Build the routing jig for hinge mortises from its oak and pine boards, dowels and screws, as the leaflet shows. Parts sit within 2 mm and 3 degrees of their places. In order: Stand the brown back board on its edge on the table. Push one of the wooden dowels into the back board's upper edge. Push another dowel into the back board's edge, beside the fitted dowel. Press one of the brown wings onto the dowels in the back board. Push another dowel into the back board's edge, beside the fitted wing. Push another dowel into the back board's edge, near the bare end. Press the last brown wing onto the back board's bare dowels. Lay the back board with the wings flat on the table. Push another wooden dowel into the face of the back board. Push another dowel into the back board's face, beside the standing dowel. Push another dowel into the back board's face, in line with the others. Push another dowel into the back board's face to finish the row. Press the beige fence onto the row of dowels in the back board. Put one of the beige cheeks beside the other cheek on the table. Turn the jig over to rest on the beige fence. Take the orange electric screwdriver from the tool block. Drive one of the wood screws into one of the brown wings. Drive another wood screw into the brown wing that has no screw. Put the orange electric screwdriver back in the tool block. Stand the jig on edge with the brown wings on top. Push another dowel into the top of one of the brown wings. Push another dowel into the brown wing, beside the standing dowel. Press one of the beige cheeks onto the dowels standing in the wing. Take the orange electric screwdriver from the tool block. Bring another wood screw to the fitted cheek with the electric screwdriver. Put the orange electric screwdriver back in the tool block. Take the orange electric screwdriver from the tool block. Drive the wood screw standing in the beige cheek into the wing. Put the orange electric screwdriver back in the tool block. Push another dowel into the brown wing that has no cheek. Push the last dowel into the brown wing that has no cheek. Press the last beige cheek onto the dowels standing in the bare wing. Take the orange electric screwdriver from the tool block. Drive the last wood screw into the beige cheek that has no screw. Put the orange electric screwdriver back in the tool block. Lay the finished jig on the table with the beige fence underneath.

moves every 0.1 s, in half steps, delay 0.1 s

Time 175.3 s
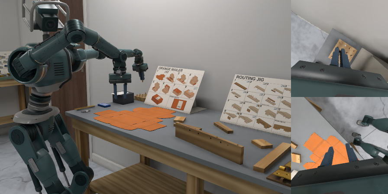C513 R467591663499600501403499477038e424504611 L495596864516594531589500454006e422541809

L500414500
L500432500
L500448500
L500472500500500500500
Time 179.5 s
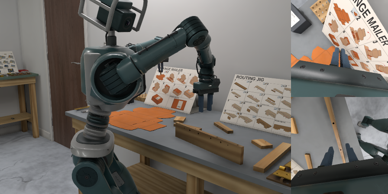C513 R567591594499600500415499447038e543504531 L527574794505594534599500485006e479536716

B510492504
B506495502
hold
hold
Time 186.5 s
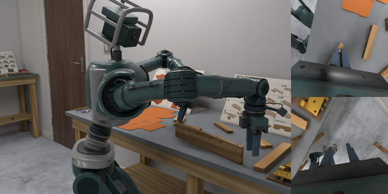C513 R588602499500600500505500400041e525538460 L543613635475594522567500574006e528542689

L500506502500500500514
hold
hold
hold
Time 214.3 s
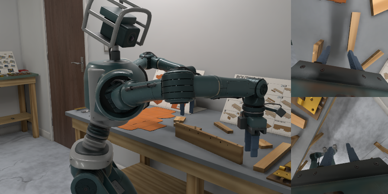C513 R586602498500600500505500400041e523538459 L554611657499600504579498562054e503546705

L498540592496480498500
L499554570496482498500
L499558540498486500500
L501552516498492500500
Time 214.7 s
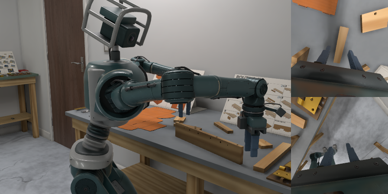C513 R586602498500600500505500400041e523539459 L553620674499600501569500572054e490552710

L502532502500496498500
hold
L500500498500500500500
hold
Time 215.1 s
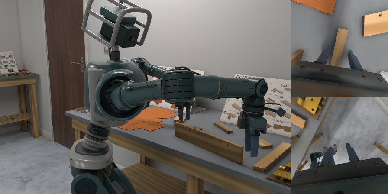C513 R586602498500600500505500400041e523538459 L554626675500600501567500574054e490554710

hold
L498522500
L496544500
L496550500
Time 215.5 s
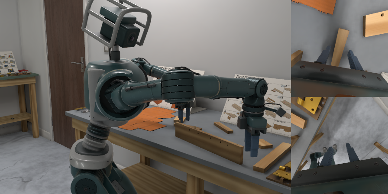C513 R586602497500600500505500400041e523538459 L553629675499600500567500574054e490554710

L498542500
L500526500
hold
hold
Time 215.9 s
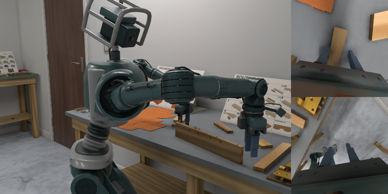C513 R586602497500600500505500400041e523538459 L553636675499600500567500574054e492556710

L500500500500500498460
L500500500500500498460
L500500500500500500460
L502500500500500500460
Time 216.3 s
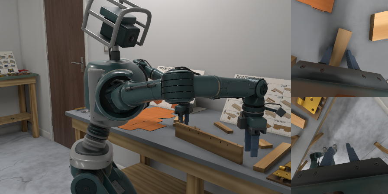C513 R586602498500600500505500400041e523538459 L553636675500600500567500574042e491556710

L502500500500500500466
hold
hold
hold
R496492524504504496500 L500474500498500500500
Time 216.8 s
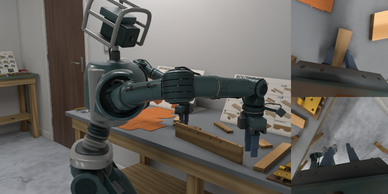C513 R586602498500600500505500400041e523538459 L553636675500600500567500574031e492556710

R492482552509508493500 L500446496496502502500
R487470577513512489500 L504426478486504505500e492482501
R486466591517514485500 L509422457477504508500e510480497
R485464599519514485500 L517430429471506510500e531478490
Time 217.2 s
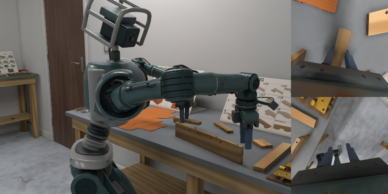C513 R584597509506600507498507400041e522537459 L554625672498600493568506573031e490554710

R485462601519514485500 L523444405469508510500e549478483
R483462601521514487500 L527452396469508510500
R483462601521514487500 L528456394469506510500
R483462601521514487500e514472523 L528456394467506510500
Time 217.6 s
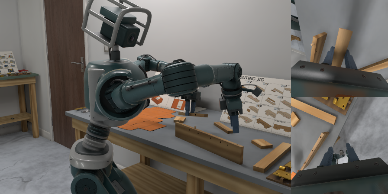C513 R581589530518597519489521403041e524534461 L559613652490596473571526566031e499550707

R485460603521514487500e516468527 L528454392467506508500
R483460603523514488500e518470531 L528454394467506508500
R483460601523514488500e520470533 L528454394467506508500
R483460601523514488500e521468540 L530454394467506508500
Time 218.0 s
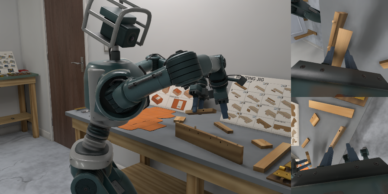C513 R577581552529591531482537409041e527528467 L565603630482586452571545554031e512548701

R485460601523514490500e523466546 L529454396468504506500
R485462601525512490500e521466550 L527456404470504506500
R487466599525512490500e522466554 L522460413472504504500
R498488590523510492500e526478556 L519468429478502504500
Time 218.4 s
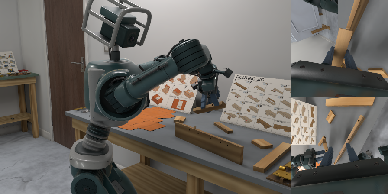C513 R573573573539582542477553418041e532520477 L571594609476572435570559539031e524549692

R513510577521508493500 L514476449484500503500
R522528554514506495500 L508486472490500501500
R522530534508504497500
R513520515
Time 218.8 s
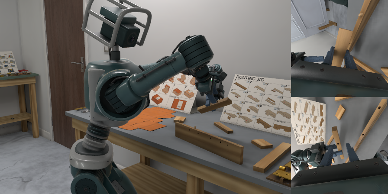C513 R576575588545575549475563427041e538518488 L573589599475564428570564533031e529551687

L500500500
hold
hold
R515518513500502498500
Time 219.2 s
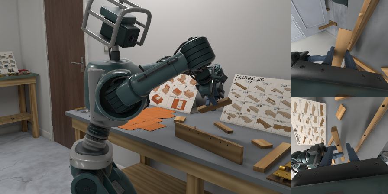C513 R577577589546574550475564427041e540519490 L573589599475564428570564533031e529551687

R528536528
R530542532
R524536528
R513522515
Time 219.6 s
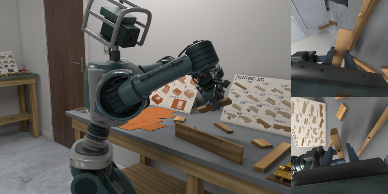C513 R582584594546574549474564428041e544522495 L574589599475565428570564533031e529551687

R506508504
hold
R500500500500500500460
hold
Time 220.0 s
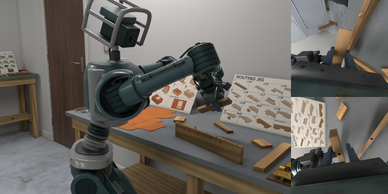C513 R583586596547574549475564428041e546524498 L573589599475565428570564533031e529551687

hold
hold
hold
hold
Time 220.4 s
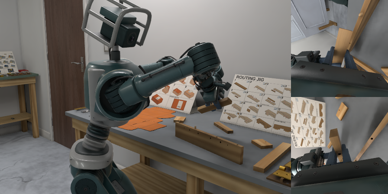C513 R583586596547574549475564428016e546524498 L573589599475565428570564533031e529551687

hold
hold
L500500500500500500523
hold
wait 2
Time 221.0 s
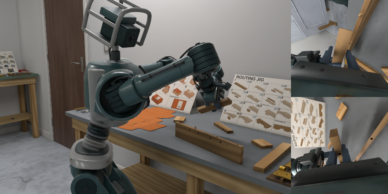C513 R583586596547574549475564428015e546524498 L573589599475565428570564533047e529551687

hold
hold
L503490512
L510472531
L517458547502498500500
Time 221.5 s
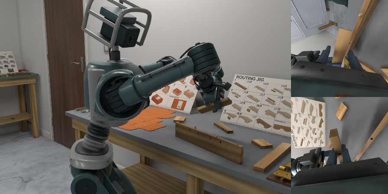C513 R583586596547574549475564428015e546524498 L574589600474565428570564533054e529551687

L518456553508496503500
R490502503500504506500e499492510 L518466563518492503486
R471508512499506518500e501490518 L515480577530486504500
R450514525498510530500e506492530 L508504593540480507500
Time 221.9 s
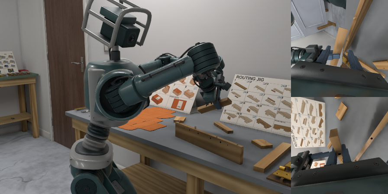C513 R582586596546574549473564428015e546523498 L577580611476568431568563539054e527547689

R431520535499514542500e511498541 L499528604546474505500
R419524540496520550500 L494544612548470503500
R411526544492522554500 L492550614548470501500
R409528544490522553500 L494552616548468499500e458486527
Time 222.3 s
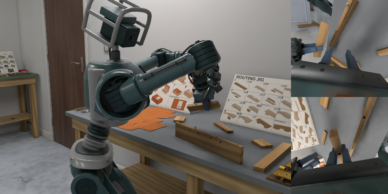C513 R569590602528586543449551431015e547522506 L577585633484586452556548567040e520541694

R411528542488524551500 L494550614546466497500e460490525
R419536536487524549500 L492546610544466495500e460496525
R438548528485522545500 L493542602541470493500e464500522
R461554515486518535500 L496536588533474492500e471502518
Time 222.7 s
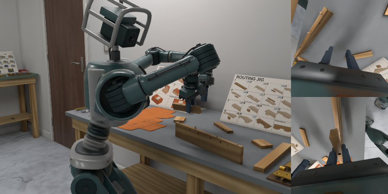C513 R550596611500595532424520439015e551526520 L575595657493598480537521591040e511539699

R480550505490512523500 L497528570527478492500
R492534501495506512500 L497518546518486495500
L499508520
L500502504502498500500
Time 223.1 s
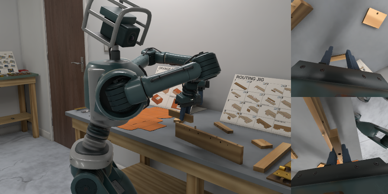C513 R544606613484595525416500446015e553534527 L574601672500600499522501598040e506540702

R502498498500500500500
hold
R500500500
R508502505
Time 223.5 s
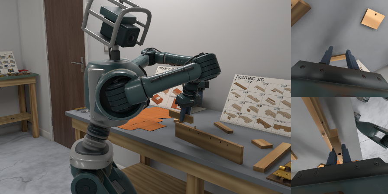C513 R545606613484595525416500446015e553534527 L574602672500600500521500598040e506540702

R521504514502500502500
R535508520
R542514525502500502500
R535518522
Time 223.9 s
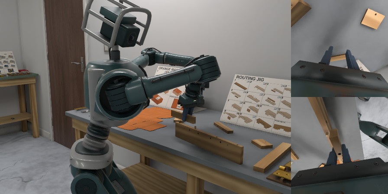C513 R549607615483595526416499446015e554537528 L574602672500600500521500598040e506540702

R519524511502500500500
R508524505
R502516500
R500510500
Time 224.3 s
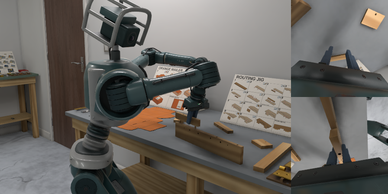C513 R554612618482595527416500446015e555541531 L574602672500600500521500598040e506540702

R500508500
R500508500
R500510500
R500512500
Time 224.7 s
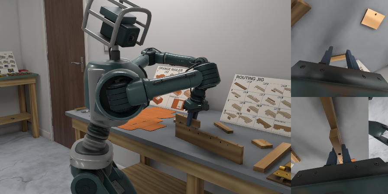C513 R554613618483595527416500446015e555542532 L574602672500600500521500598040e506540702

hold
hold
hold
R500510500500500500522
hold
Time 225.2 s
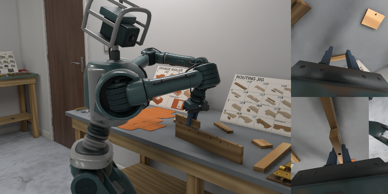C513 R554614618483595527416500446015e555542532 L574602672500600500521500598040e506540702

R500508500
hold
L500498500
hold
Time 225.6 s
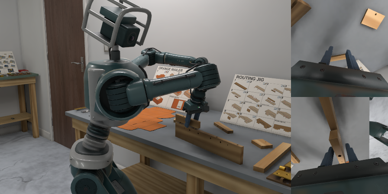C513 R554615618483595526416500446037e555543532 L574602672500600500521500598040e506540702

R502486494500498500503
R505460482500492496500
R511440463498484494500
R514430439497478492500
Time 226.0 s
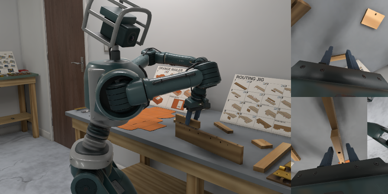C513 R554611617483595526417501444040e555541530 L574602672500600500521500598040e506540702

R520442419497476490500e491462431
R525462402497476490500e490474417
R528482390495474492500e488488411
R530494388495474492500e486500409
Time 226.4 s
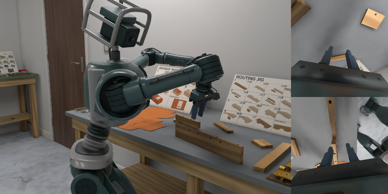C513 R559599598486597521430506429040e553534516 L574602672500600500521500598040e506540702

R530500388495474492500e482502413
R530502386495474492500e476504412
R528502388495476492500e472506418
R528502388494476494500e468510420
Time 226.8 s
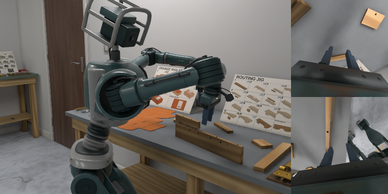C513 R566599574489598516445508417040e550534497 L574602672500600500521500598040e506540702

R530500388494474494500e465510425
R530500388494474494500e461510427
R528500388494474494500
R528500388492474493500
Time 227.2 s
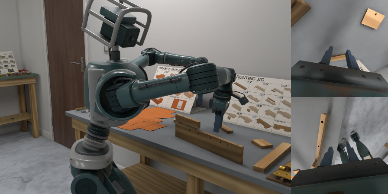C513 R571599553492599512460508409040e542536480 L574601672500600500521500598040e506540702

R530500386492474493500
R530500388494474494500
R528500388494474494500e457510455
R528500388492474493500
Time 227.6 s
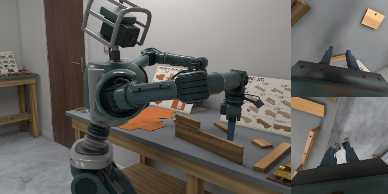C513 R577599530495600507478506403040e533540467 L574602672500600500521500598040e506540702

R528500392492474495500
R527504398492476495500
R522508415494480496500
R517514435494484498500
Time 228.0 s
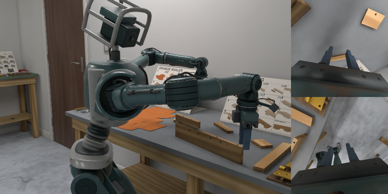C513 R584599507498600502496502400040e525543460 L574602672500600500521500598040e506540702

R511514461496490500500
R505508482
hold
hold
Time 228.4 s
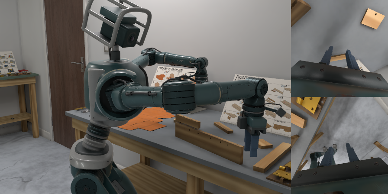C513 R586602497499600500504500400040e523545457 L574601672500600500521500598040e506540702

hold
hold
hold
R500498502
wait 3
L489496479500500500460
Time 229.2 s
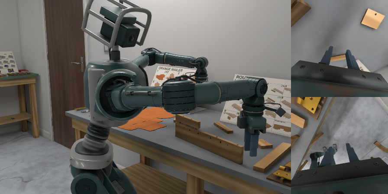C513 R586601498499600500504500400040e523545458 L574601672500600500521500598040e506540702

L477490454
L467484432
L461482421
L460480413e511480489
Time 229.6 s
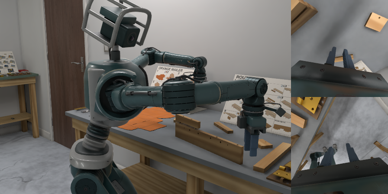C513 R586601498499600500504500400040e523545458 L570600664500600500521500598018e506539702

L458480411e517472481
L456480411
L456480411
L456480411
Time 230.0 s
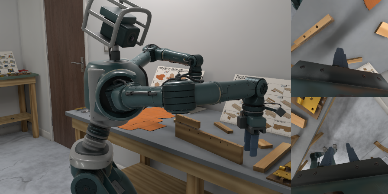C513 R586601498499600500504500400040e523545458 L562595645500600501521499598000e509534699

L458484413
L463502425
L472524440e530486468
L482540465
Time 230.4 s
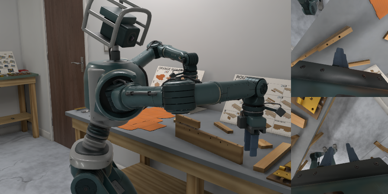C513 R586601498499600500504500400040e523545458 L553593627500600501521499598000e516529692

L493540485
L498526498
L500510500
hold
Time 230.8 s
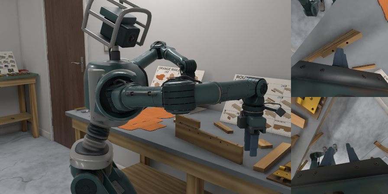C513 R586601498499600500504500400040e523545458 L551600623500600500521500598000e520530689

hold
L500512502
L500526502
L498530502
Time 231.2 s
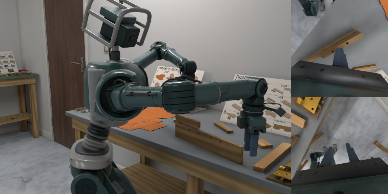C513 R586601498499600500504500400040e523545458 L551602623500600500521500598000e520530689

L498526500
L500522500
L500520500
L500520500
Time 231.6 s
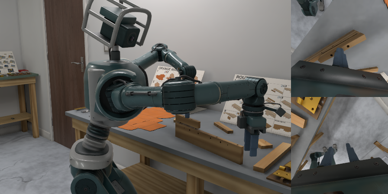C513 R586601498499600500504500400040e523545458 L551607623500600500521500598000e521533689

L500528500
L500532500
L500538500
L500544500
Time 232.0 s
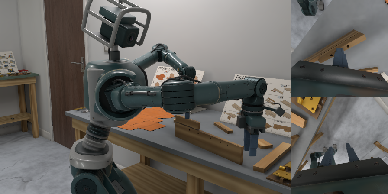C513 R586601498500600500504500400040e523545458 L551608623501600500521500598000e522534689

R504502500500498500500 L500546500
L500546500
R504502502500500500500 L500540500
L500518500
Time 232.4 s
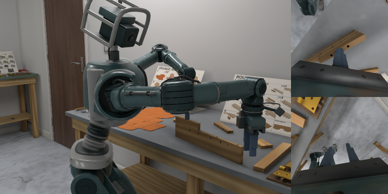C513 R585601498500600500505500400040e523545458 L551609623501600501521499598000e522534689

L504496496e500490496
L518490471
L534492444
R500500498 L541498431
